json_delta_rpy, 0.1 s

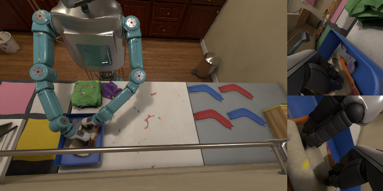R 691 -41 33, 50 -8 -86, 4 100 -7, 0, tips 15 37 126, 22 51 126, 4 50 127. L 582 -33 28, 26 -13 -96, -1 99 -14, 0, tips 11 -41 124, 21 -47 124, 4 -52 126. Base. Camera 782 239 905, -44 10 -89, 4 100 9

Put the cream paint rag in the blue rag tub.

{"right": {"position": {"x": -0.1, "y": 0.7, "z": -0.1}, "thumb": {"thumb_x": -0.2, "thumb_y": -1.6, "thumb_z": 1.0}, "index": {"index_x": 0.3, "index_y": 1.7, "index_z": 0.8}, "middle": {"middle_x": 0.0, "middle_y": 1.7, "middle_z": -0.2}}, "left": {"position": {"x": 0.1, "y": 0.4, "z": 0.2}, "thumb": {"thumb_x": -1.1, "thumb_y": 1.7, "thumb_z": 1.5}, "index": {"index_x": 0.4, "index_y": -1.4, "index_z": 1.3}, "middle": {"middle_x": 0.2, "middle_y": -1.2, "middle_z": 0.7}}}
